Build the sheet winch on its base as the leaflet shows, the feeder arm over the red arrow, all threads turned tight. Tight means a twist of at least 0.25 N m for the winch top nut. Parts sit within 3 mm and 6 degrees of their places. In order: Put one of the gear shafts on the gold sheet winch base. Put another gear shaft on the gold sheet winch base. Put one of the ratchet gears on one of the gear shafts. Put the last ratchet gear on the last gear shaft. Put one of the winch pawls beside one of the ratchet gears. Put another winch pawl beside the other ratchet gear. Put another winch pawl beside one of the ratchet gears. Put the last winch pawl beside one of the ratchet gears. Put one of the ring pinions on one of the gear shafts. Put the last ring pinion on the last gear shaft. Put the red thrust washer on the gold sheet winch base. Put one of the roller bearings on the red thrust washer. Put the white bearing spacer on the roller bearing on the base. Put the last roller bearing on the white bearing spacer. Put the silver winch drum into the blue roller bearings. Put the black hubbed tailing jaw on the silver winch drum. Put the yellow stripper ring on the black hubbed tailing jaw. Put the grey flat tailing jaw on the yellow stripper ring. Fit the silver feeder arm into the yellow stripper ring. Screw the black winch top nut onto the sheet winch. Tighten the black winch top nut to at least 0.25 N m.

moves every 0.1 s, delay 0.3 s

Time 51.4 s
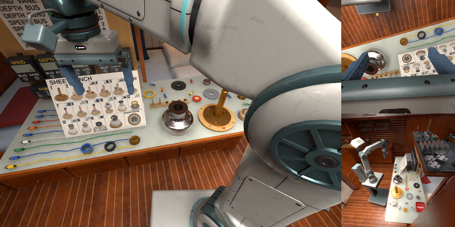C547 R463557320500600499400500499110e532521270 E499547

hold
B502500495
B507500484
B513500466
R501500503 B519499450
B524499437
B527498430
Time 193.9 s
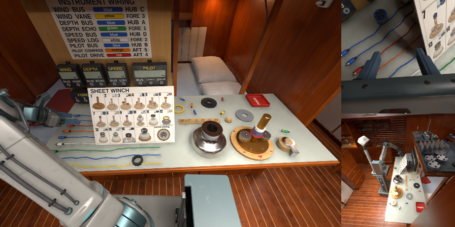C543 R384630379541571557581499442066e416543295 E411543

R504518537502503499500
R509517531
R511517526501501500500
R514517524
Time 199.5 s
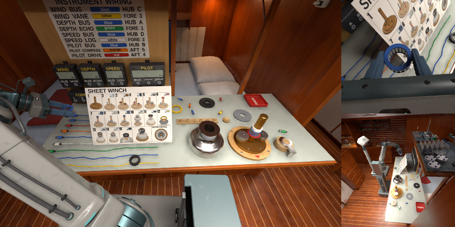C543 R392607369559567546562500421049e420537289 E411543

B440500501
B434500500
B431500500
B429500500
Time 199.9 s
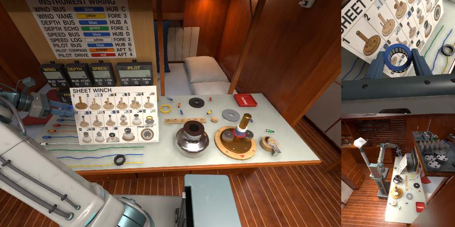C543 R392607369559567546562500421049e418537289 E411543

B428500500
B429500500
B431500500
B434500500
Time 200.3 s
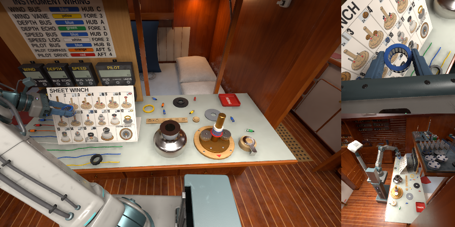C543 R392607369559567546562500421049e418537289 E411543

B439500500
B445500500
B452500500
B461500500
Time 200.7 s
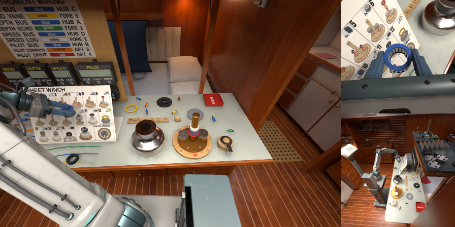C543 R391607369559567546562500421049e418537289 E411543

B470500500
B479500500
B489500500
hold
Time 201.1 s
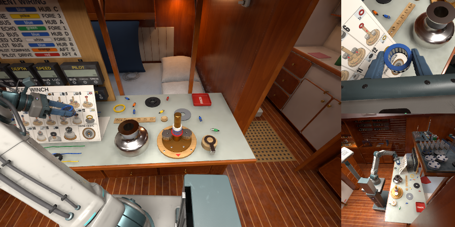C543 R391607369558567546562500421049e419537289 E411543

hold
hold
hold
hold
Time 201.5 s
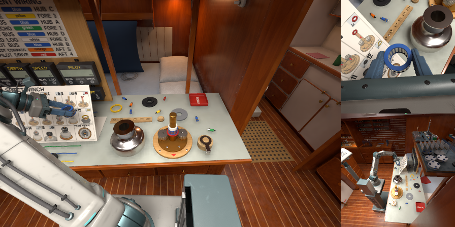C543 R391607369558567546562500421049e421537289 E411543

hold
R518499500500503500500
R537498500500506500500
R551497500500507500500
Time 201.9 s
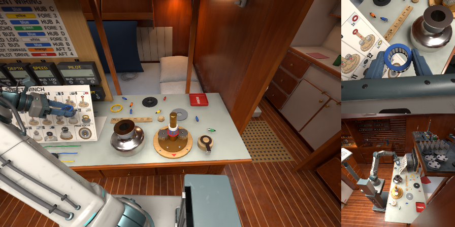C543 R391607369559567546562500421049e421537289 E411543

R554497500500508500500
R555497499500509500500
R555497500500509500500
R556497500500509500500
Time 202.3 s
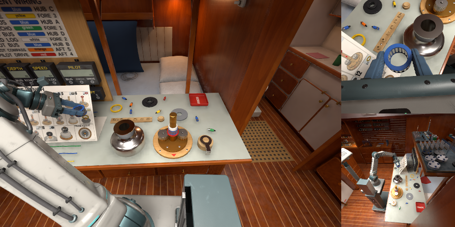C543 R407607369562567541556500417049e427534288 E411543

R556497500500509500500
R555498499500509500500
R555498499500509500500
R555497500500508499500
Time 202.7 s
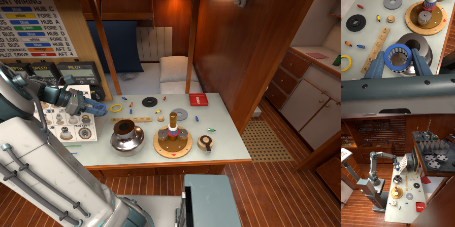C543 R430606369567567533544500410049e439529286 E411543

R555497500500508500500
R555497500500509500500
R555497500500509500500
R555497500500508500500
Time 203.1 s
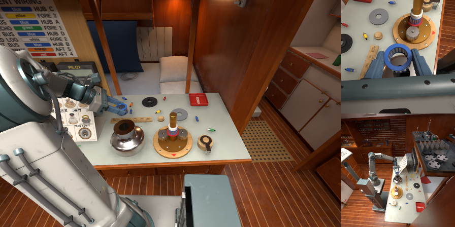C543 R454605369570567525533500406049e448526284 E411543

R555497499500508499500
R555497499500509499500
R554497500500509500500
R551497500500508500500
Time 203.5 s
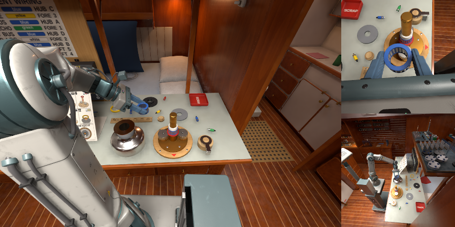C543 R477604369572567516521500402049e456524283 E411543

R547499499500507500500
R534506500500505500500
R520512500500503500500
R508510500
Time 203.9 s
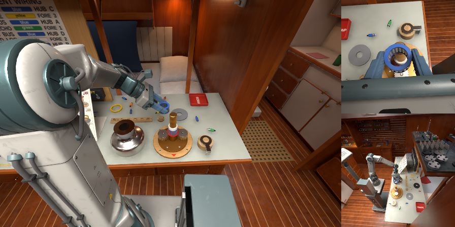C543 R499603368574567506509500400049e459524285 E411543

hold
hold
hold
hold
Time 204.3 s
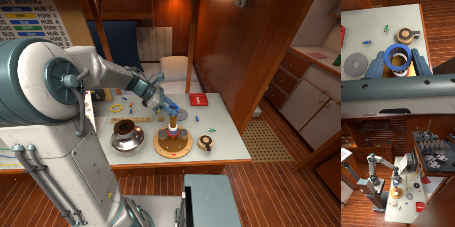C543 R507606368574567503505500400049e458525288 E411543

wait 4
R499503501
R500507502
R500509502
R500509501
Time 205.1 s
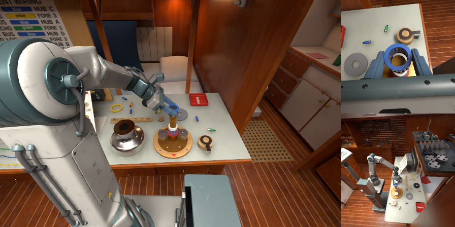C543 R507606368574567504505500400049e458525288 E411543

R500510500
R499514500
R499522500
R499528500
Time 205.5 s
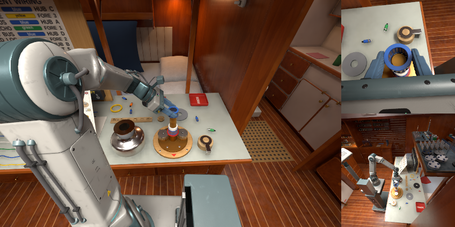C543 R507610369574567503505500400049e456526291 E411543

R500531500
R499530500500500500500
R499522500
R499512500
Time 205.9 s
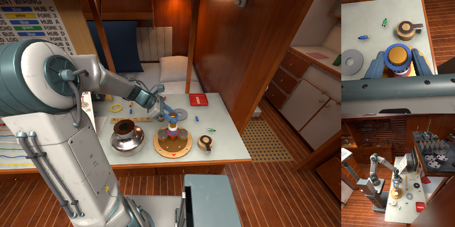C543 R507620369574567503505500400049e453528295 E411543

R499504500
R500501500
hold
hold
